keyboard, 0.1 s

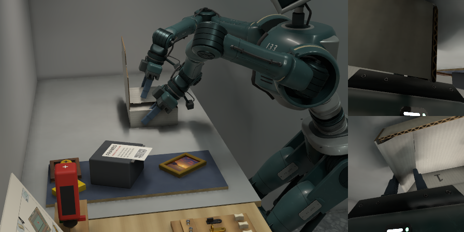R -118 659 1857, -36 93 -6, 15 0 -99, 38. L -102 678 1650, -71 69 -11, 15 0 -99, 9. Base. Camera 1505, 0 38 93, 100 1 0

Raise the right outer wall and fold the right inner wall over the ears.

R> a3 f2 w2 j4 x10 L> x9
